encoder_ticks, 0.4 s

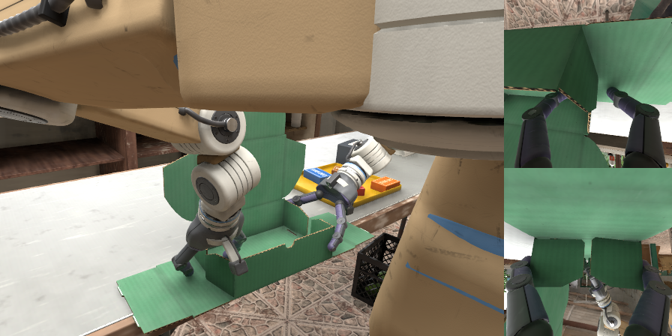R joints 73 41 -109 87 -14 25 -36, 414 -96 835, 5 83 -55, -100 7 0, 126, tips 0 -86 138, 0 83 140. L joints 86 22 -112 108 -51 -39 71, 437 114 825, 48 -19 -86, 13 98 -15, 58, tips 0 37 146, 0 -37 147. Torso joints 495. Base. Camera -18 402 1183, 73 -60 -32, -63 -78 4
2878,2510,805,3037,1891,2330,1644,126,0,-86,138,0,83,140,3025,2298,774,3274,1472,1607,2861,58,0,37,146,0,-37,147,495,0,0,2048

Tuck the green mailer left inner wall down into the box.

2877,2510,805,3037,1892,2329,1643,126,0,-84,140,0,79,142,3067,2308,800,3345,1393,1615,2944,58,0,38,146,0,-37,147,495,0,0,2048
